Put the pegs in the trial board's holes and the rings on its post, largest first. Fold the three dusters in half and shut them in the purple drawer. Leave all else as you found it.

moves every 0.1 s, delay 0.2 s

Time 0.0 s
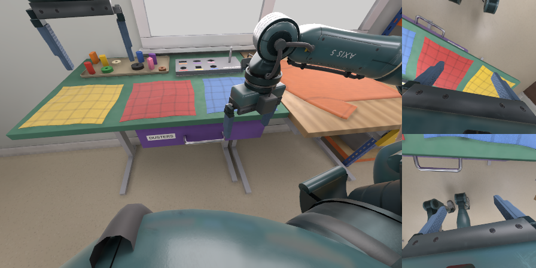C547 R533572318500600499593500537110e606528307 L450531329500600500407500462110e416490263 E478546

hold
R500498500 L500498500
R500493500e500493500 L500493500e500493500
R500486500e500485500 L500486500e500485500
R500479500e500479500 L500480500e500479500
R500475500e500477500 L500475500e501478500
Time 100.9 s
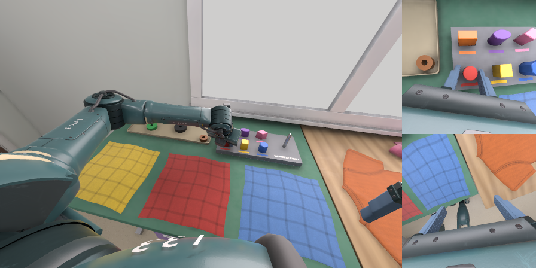C541 R591573265500600499591500458110e633530204 L529609356524587544588500452039e441552328 E524541

L495480503500500500505
L489478507
L482480512500502500510
L473487519500503500500
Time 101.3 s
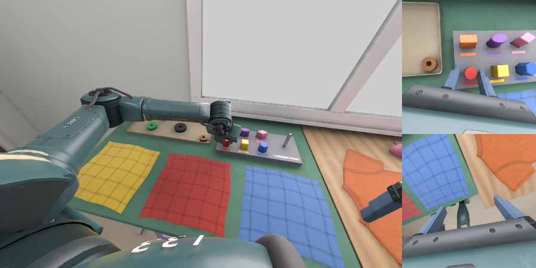C541 R591573265500600499591500458110e633530204 L528604356523587544588500452043e440550328 E524541

L466493523500503500509
L463499525500503501500
L462501526500503501506
L461504526500503500500e471496489
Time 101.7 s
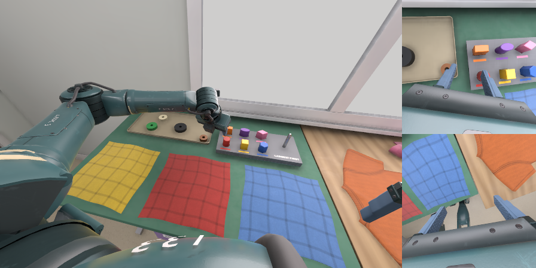C541 R591573265500600499591500458110e633530204 L518598364525587543586500449062e430547326 E524541

L460506526500504500505
L460508525500504500500
L461510524500504500504
L462511523500503500500
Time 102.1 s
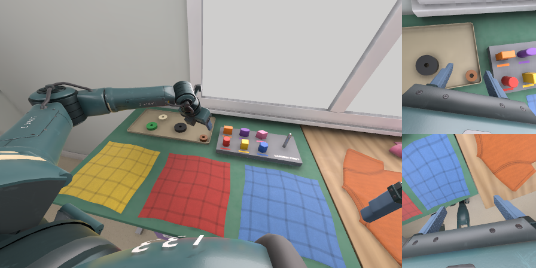C541 R591573265500600499591500458110e633530204 L502599374527587542584501445073e418545322 E524541

L463510523500503500503
L468508520500503500500
L475507515
L484505510500501500500
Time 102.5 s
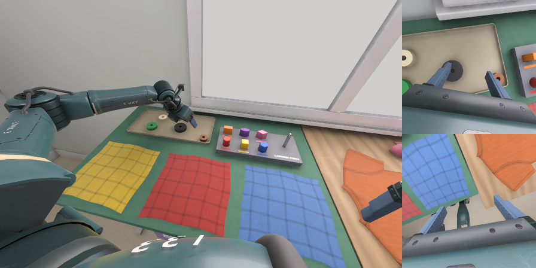C541 R591573265500600499591500458110e633530204 L486603384529587540581501441080e410546317 E524541

L491502505500501500500
L496501502
hold
hold
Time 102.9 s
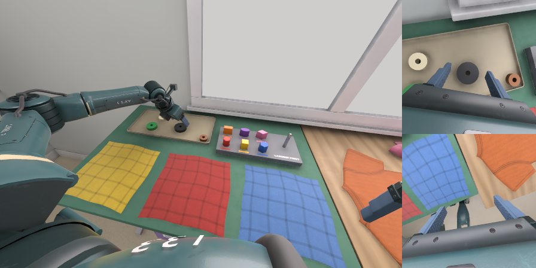C541 R591573265500600499591500458110e633530204 L479605389530587540579500439080e408547316 E524541

hold
L500502500
L500504500500500500497
L500508499500500500497
L501511498
